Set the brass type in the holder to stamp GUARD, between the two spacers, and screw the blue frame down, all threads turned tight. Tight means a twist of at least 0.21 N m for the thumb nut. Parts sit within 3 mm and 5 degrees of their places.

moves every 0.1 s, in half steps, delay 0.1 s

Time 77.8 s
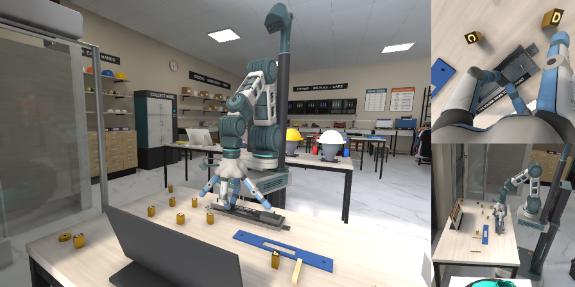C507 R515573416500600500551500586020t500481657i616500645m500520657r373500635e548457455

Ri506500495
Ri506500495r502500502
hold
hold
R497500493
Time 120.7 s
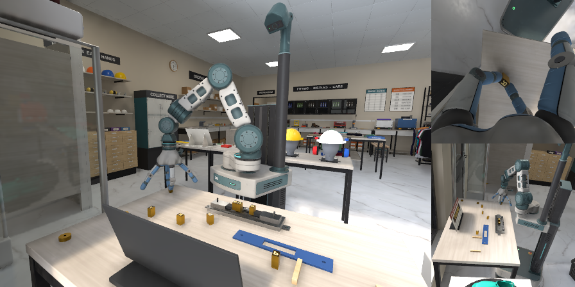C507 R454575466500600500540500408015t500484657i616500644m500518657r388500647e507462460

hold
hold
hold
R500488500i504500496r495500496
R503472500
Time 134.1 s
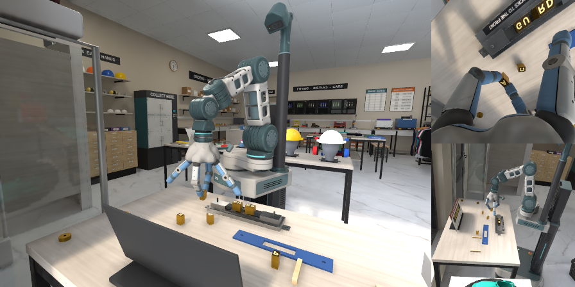C507 R499560410499600500462500408015t500483657i617500644m500517657r374500636e542456453

R617500497501506498500
R603504499500506497500
R588508500500508497500
R560510498
R536510498500504500500
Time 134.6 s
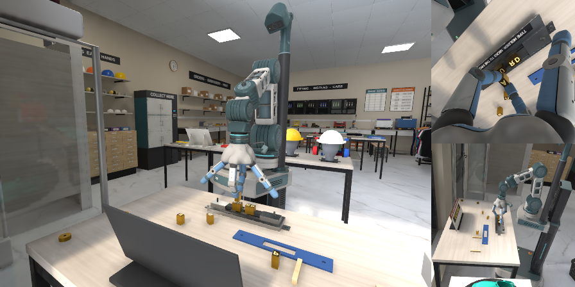C507 R522561410500600500456500410015t500483657i617500644m500517657r374500636e553455460

R514506500
hold
hold
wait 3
R500500500
hold
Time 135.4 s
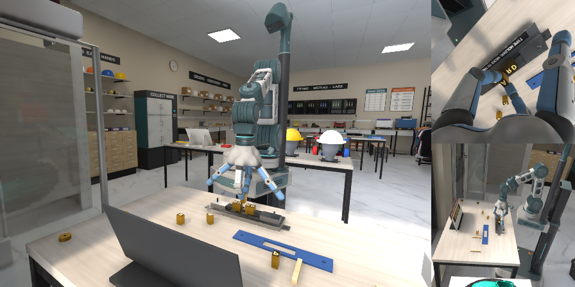C507 R525562410500600500455500411015t500483657i617500644m500517657r374500636e555455461

hold
R500502500
R500504500500502500500
R500506500
R500506500
R500508500
R500508500
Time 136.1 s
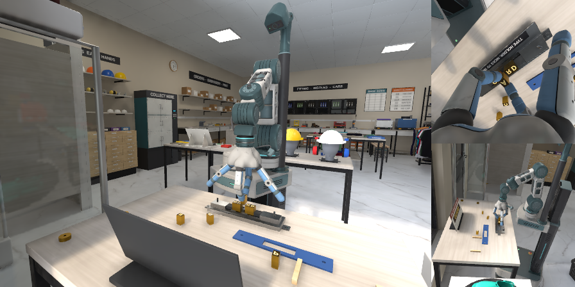C507 R525563410500600500454500411015t500483657i617500644m500517657r374500636e554455460

R500506500
R500504500
hold
hold
hold
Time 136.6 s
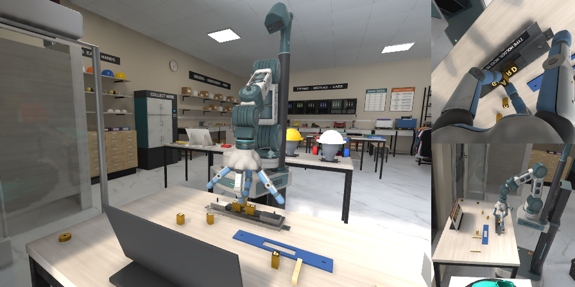C507 R525565410500600500454500411015t500483657i617500644m500517657r374500636e554456459

R499504502
R499510502
R500514503
R502516501
R502516501
R500516500
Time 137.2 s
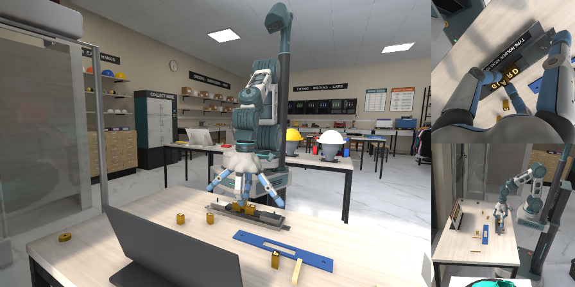C507 R526568410500600500454500411015t500483657i617500644m500517657r374500636e552456457

R500512500
R499510502
hold
R498502499
hold
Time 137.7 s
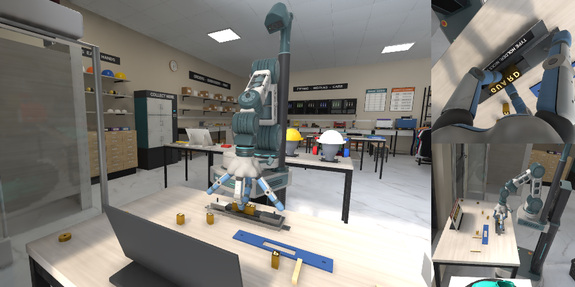C507 R525571410500600500454500411015t500483657i617500644m500517657r374500636e552456456

R498502496e503506495
R496502495
R498502496
R495500497
R497500498
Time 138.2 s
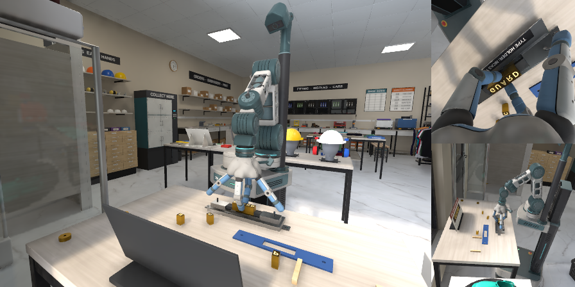C507 R525571409500600500454500411015t500483657i617500644m500517657r374500636e552457455

R500502500
hold
R499500502
hold
hold
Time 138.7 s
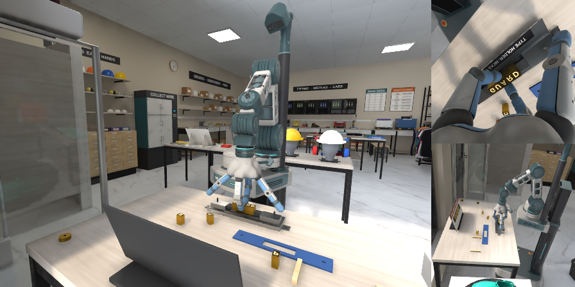C507 R525571410500600500454500411015t500483657i617500644m500517657r374500636e552457455

hold
R500502500t500504498i501500499m500494497
Rt500500499i499500500m500499500
Rt500498500i499500500m500502500
Rt500496500i500500501m500504500
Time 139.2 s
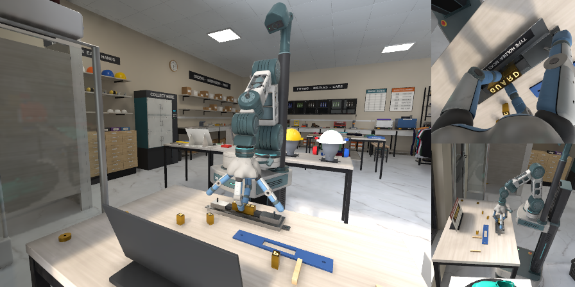C507 R525571410500600500454500411018t500481657i617500644m500518657r374500636e552457455

Rt500493500i501500499m500507500
Ri505500496r501500501
Ri505500495
Ri505500496r501500501
Ri503500497r501500501
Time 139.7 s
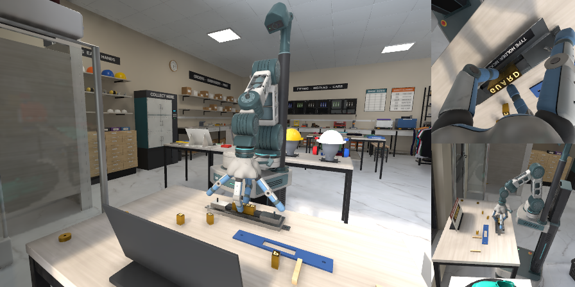C507 R525572410500600500454500411031t500474657i622500640m500525657r375500637e552457455

hold
hold
R501488498t500492500i501500499m500508500
R502474494500502500500
R510458472500504500500
R520454448500504500500
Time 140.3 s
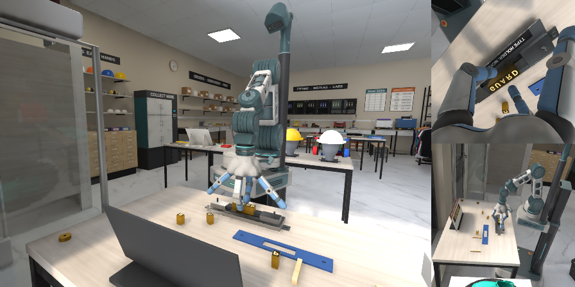C507 R526568409500600500453500412045t500467657i624500638m500531657r376500638e553456457

R533468415500504500500
R540486394500504500500
R544498382500506497500
R544504382
R538518397498504499500
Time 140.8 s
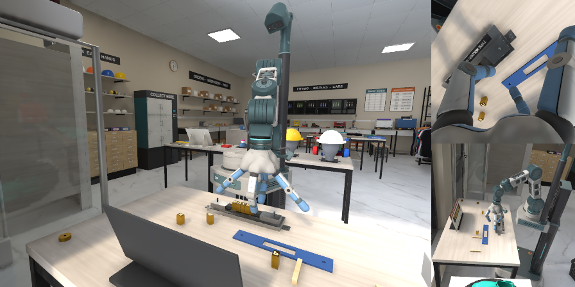C507 R534562387500600501450500414047t500466657i624500638m500533657r376500638e552459446

R531528417497504500500
R521530446497504500500
R508524471
R501514488
R500506497498500499500
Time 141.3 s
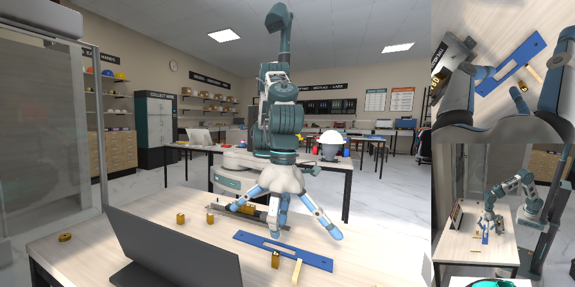C507 R541568368499600501447500415047t500466657i624500638m500533657r376500638e551466430

hold
hold
hold
hold
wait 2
R500508500
